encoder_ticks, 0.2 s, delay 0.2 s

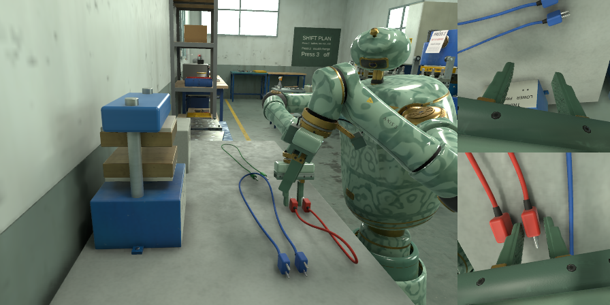R joints 106 -7 -99 89 -114 85 -17, 416 143 23, 0 15 -99, 100 -4 0, 29. L joints 76 69 -30 105 136 -132 50, 513 396 195, 29 -17 -94, 49 87 0, 54. Torso joints 212. Base. Camera 705 1002 441, -10 -95 -29, -99 10 3
3253,1968,922,3059,752,3021,1858,29,2907,2827,1706,3243,3599,541,2612,54,212,0,0,2048

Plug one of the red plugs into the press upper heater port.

3252,1968,921,3060,750,3019,1860,0,2907,2827,1706,3244,3599,541,2612,54,212,0,0,2048
